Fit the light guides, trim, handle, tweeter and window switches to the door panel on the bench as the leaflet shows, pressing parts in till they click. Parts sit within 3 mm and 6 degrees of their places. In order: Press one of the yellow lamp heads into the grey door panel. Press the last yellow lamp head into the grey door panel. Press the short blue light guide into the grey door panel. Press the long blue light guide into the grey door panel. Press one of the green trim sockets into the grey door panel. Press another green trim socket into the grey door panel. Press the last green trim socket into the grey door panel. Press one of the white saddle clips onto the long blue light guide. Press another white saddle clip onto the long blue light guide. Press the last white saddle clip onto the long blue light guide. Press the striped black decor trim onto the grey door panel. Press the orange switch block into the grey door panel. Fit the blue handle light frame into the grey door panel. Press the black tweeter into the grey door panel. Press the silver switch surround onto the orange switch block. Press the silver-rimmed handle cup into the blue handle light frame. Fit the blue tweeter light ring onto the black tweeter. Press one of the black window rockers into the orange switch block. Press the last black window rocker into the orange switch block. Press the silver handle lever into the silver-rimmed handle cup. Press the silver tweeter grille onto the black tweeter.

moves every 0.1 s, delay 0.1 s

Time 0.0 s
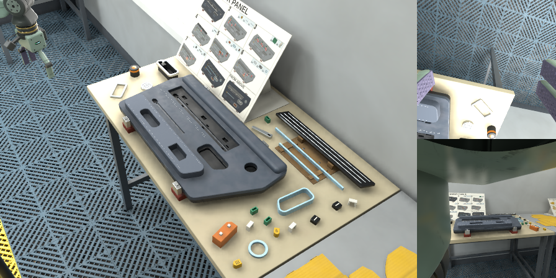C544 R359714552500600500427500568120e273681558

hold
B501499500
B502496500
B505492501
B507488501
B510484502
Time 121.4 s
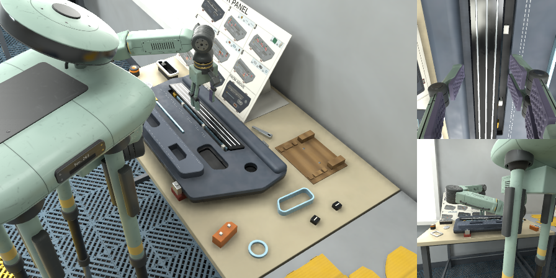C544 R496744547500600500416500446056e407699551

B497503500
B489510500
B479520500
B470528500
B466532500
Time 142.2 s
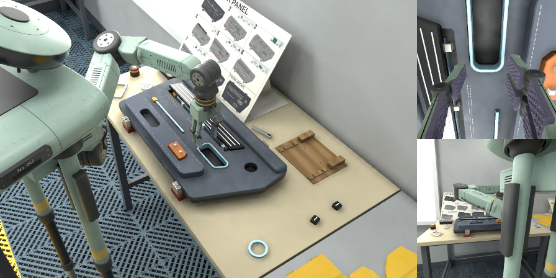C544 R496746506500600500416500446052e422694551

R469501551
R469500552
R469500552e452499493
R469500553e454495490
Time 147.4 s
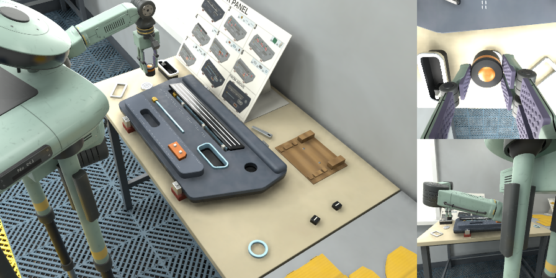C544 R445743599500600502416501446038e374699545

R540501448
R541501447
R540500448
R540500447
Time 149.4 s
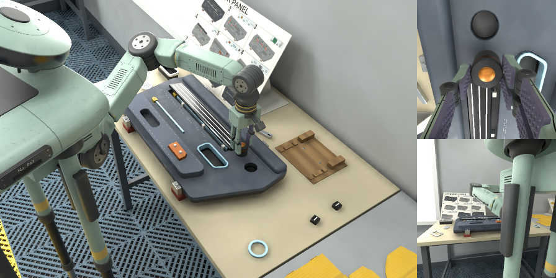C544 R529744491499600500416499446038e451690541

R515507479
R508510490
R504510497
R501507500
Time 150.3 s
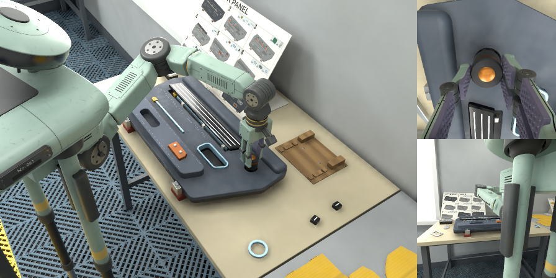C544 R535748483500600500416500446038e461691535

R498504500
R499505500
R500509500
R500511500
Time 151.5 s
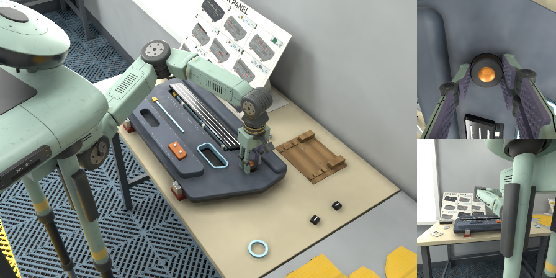C544 R534755483501600500416501446038e461694537

R499496500
hold
hold
R500496500500500500510
R500496500500500500509
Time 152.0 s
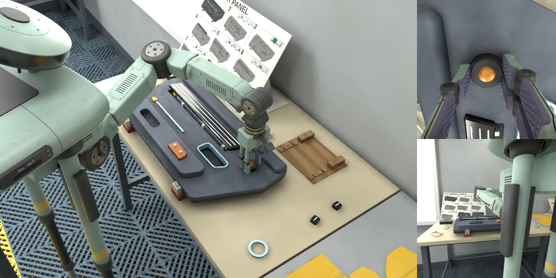C544 R534755483501600500416501446038e461694537

hold
hold
hold
hold
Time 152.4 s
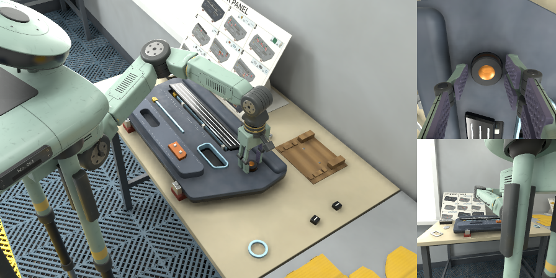C544 R534754483501600500416501446047e461694536

R499496500
R500489500
R499480501500500500517
R498473501
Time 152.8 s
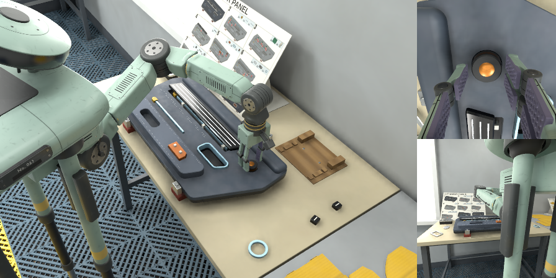C544 R534751483501600500416501446047e461693536

R494476506500501500500
R486487514500502501500
R476496524500504501500
R467499532500506500500
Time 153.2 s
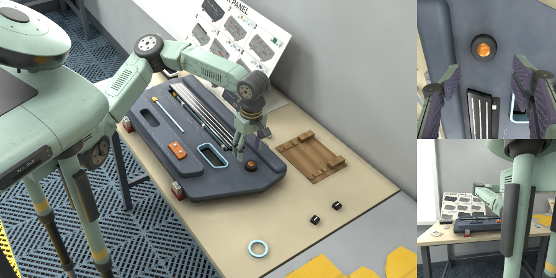C544 R530743487500600500415501448064e457689537

R459500539500507500500
R455500542500507500500
R452501545500507501500
R452501545500508501500
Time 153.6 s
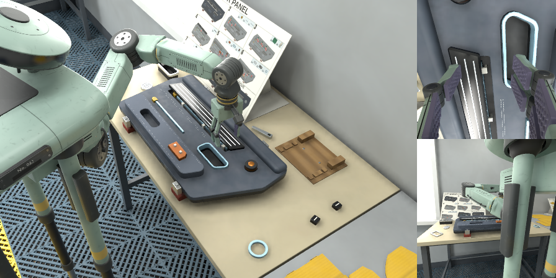C544 R512743503502600500410502457064e436691547

R452500545500508501500
R452500546500508501500
R452500546500508501500
R453501546500508501500e440504495
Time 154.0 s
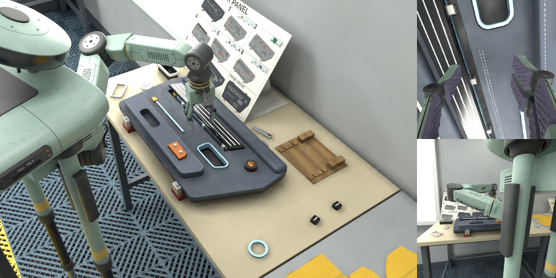C544 R491743523502600500405501468064e410696552

R453501545500507501500e442498489
R453500544500507501500e446503487
R453500545500508501500e448497482
R453500545501508501500e454498481
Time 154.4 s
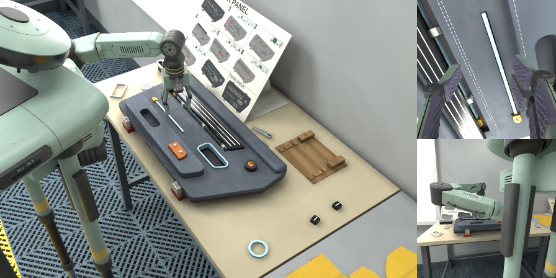C544 R471743541501600499402501479064e384699548

R453500545501508501500e459501481
R454501544500507501500e463496479
R452501546500507501500e467497479
R452499545501508500500
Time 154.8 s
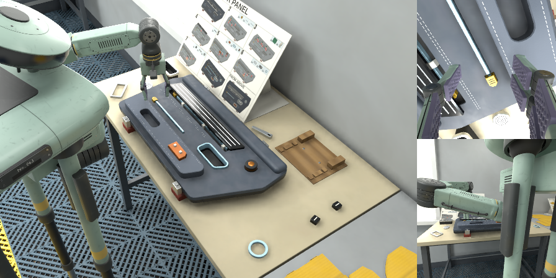C544 R451743561501600499400501490064e366698540

R453504544501508500500e479500484
R453509545500508501500e481496484
R453517546501508501500e485505489
R454527545501507501500
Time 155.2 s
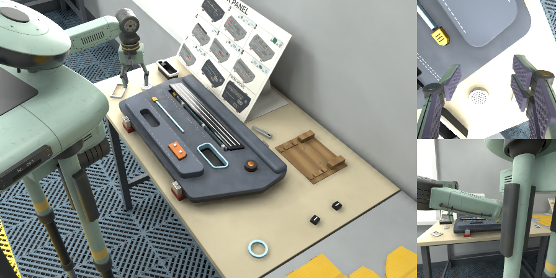C544 R430746580501600499400501502064e355698532

R457534541501507501500
R463535535501506500500
R472530527501505500500
R483520518
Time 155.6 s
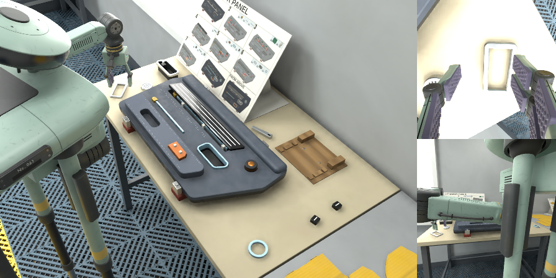C544 R412759596501600499401501512064e351706530

R492511509501501501500
R497505504
hold
hold
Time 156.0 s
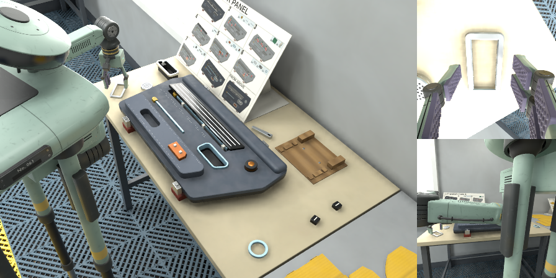C544 R409764599500600500401500514064e350709531

hold
hold
R502504500
R503508501
R502510501
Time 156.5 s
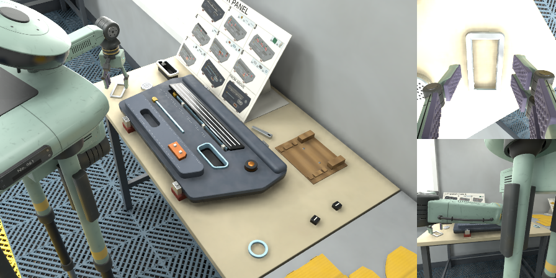C544 R409764599500600500401500513064e351710531

R501510500
R500508500
R500506500500501500477
hold
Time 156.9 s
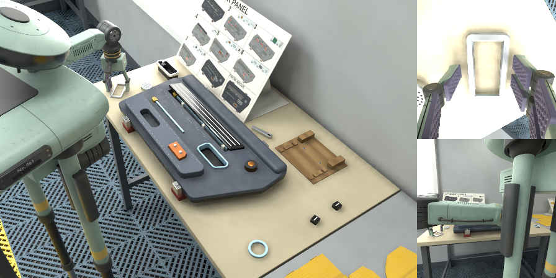C544 R410768600500600500401500514064e351712531

hold
hold
hold
hold
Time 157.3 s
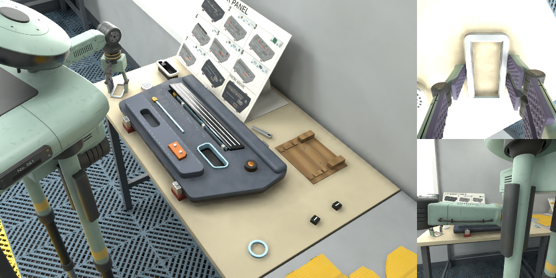C544 R410769600500600500401500514052e351712531

hold
hold
R500499500
R500492500
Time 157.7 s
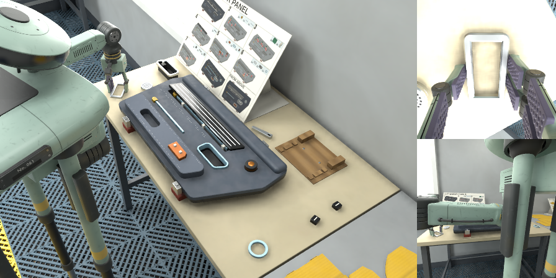C544 R410769600500600500401500514051e351712531

R501483498500499500500
R505470492500498500500
R510460484500497500500
R517455473500495500500
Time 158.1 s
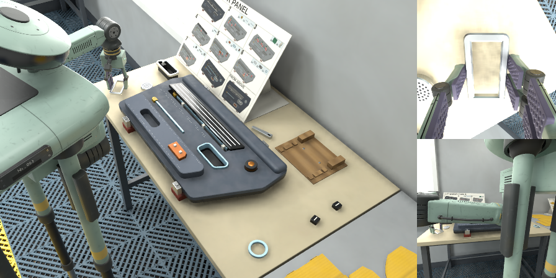C544 R411762598500600500401500513051e351708531

R523457463499493500500
R528465454499491500500
R530478449499490500500
R533489447499490499500
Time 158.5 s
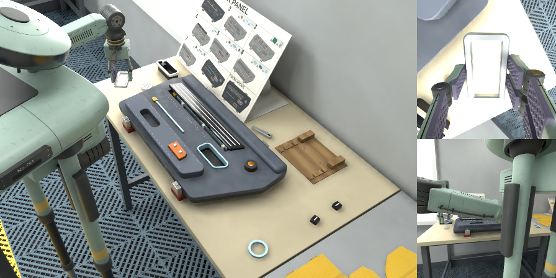C544 R420744583500600501400500503051e350698528

R533497447499490499500
R534500445498490499500
R533501446498490500500e509484502
R534500446499489500500
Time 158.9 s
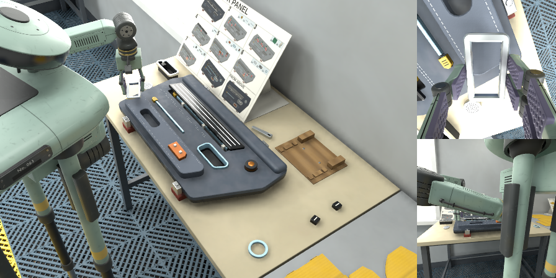C544 R434741561500600501401500488051e351692526

R534500446499489500500
R533501446499490499500e521498517
R533501446499490499500e526501521
R534500446499490499500e535501525
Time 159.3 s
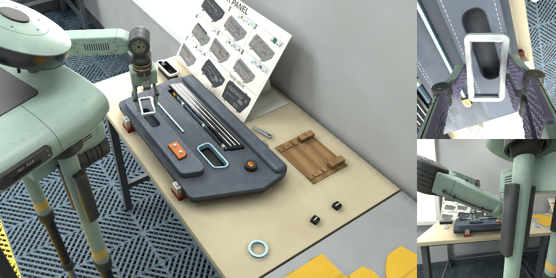C544 R448741538499600501404500473051e359686530

R534500445499489500500e544501528
R534500446499489499500e551505529
R533501447499490499500e556502525
R530500451499491499500e557502521
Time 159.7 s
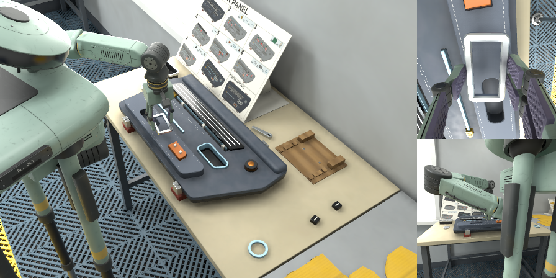C544 R463741515499600501409500458051e377686541

R527500456499492500500e556501516
R521500467499494500500e546503511
R514501478499496499500e534509508
R508503488499497499500e518509506
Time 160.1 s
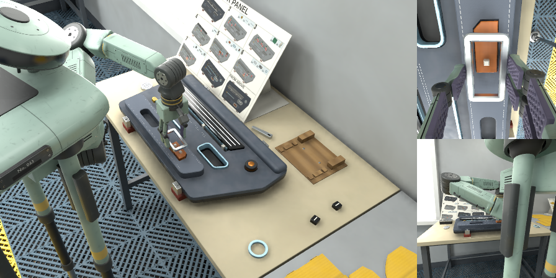C544 R474741497499600501415500448051e400685548

R503506496e507506503
R501509499
R500510500
R500506500
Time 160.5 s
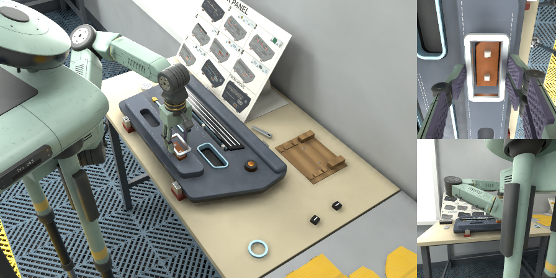C544 R476744494500600500416500446051e405688550

R500502500
hold
hold
R500502500500501500500
R499504500
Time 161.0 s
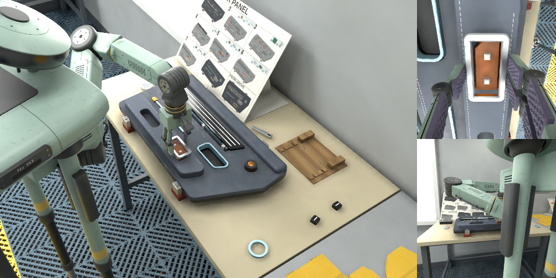C544 R476745494500600500416500446051e405689550

R499505500
R500506500
R500508500
R500510500
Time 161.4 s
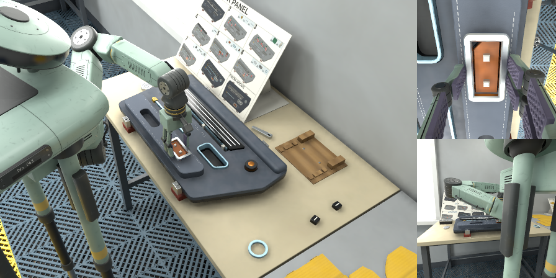C544 R475747494500600500416500447051e405690550

R500511500
R500512500
R500513500
R500511500
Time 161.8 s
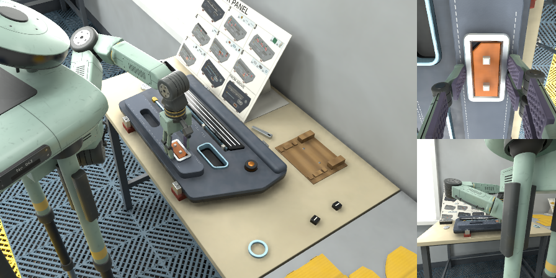C544 R475749494500600500416500446051e405691551

R500504500
R500497500
R500496500
R500495500
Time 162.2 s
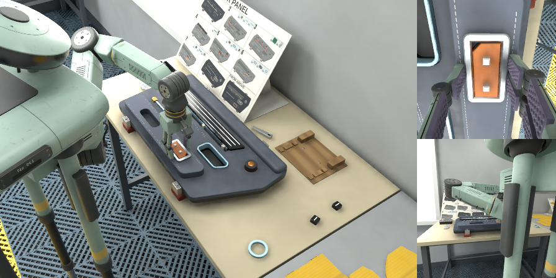C544 R475750494500600500416500446051e405691550

hold
hold
R500495500500500500510
R500495500500500500509
hold
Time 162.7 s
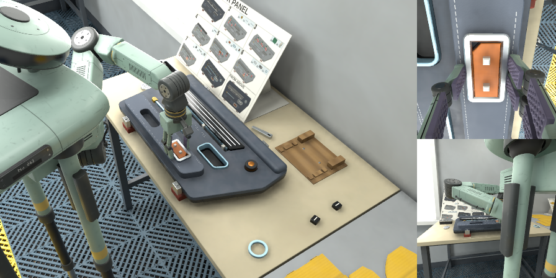C544 R476749494500600500416500446053e405691550

hold
hold
hold
R500497500
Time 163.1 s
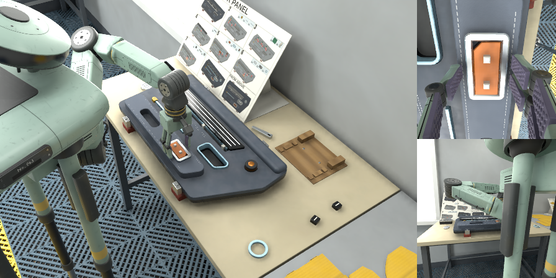C544 R475748494500600500416500446060e405690550

R500489500
R499482505500497500504
R498478514500491500500
R497482526500483500500
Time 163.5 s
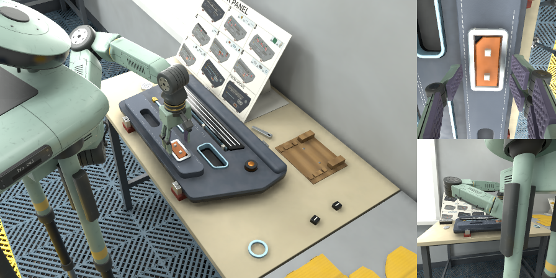C544 R475743496500600500417500444062e404689550

R495490539500474500500
R494497550500466500500
R493500558500461500500
R493501561500460500500
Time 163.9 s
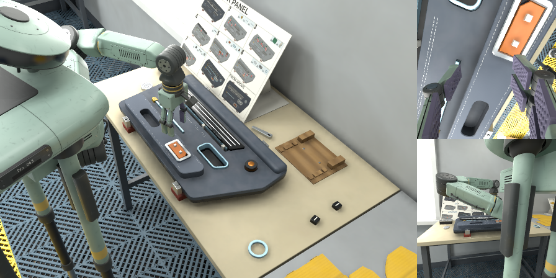C544 R473739514500600499447500415064e391687547

R492500562501458500500
R492500563501458500500e482498492
R493500563501458500500e490508499
R493501563501458500500e495508501
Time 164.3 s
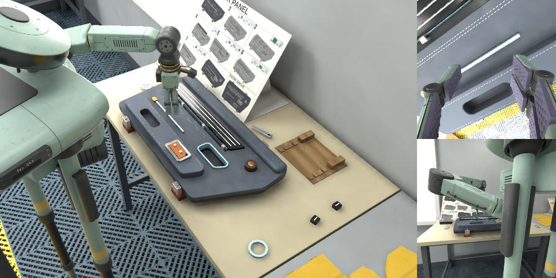C544 R469739540501600499506499400064e380686543

R492501565501457500500
R492500564501457501500
R493500562501458501500
R493500564501457500500
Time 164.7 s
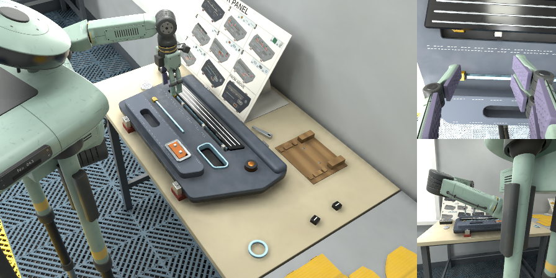C544 R466739567500600499564499423064e379687543

R493500565501457500500
R493500564501458500500
R494502563502458500500
R494507563502458501500
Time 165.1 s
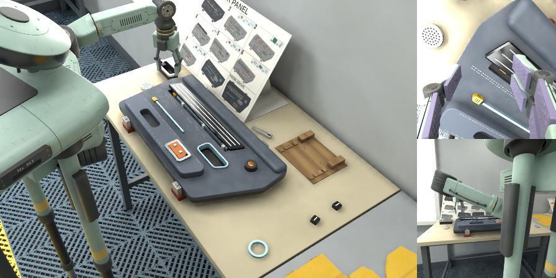C544 R462739594501600499597499475064e385686545

R494514564501457501500
R495522558501461500500
R495529551502466500500
R497528538502475500500
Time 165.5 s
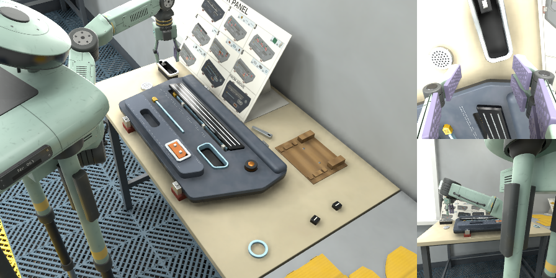C544 R459746620500600498594500534064e400691550

R498520525502483501500
R500511514501491501500
R502505506501497500500
hold
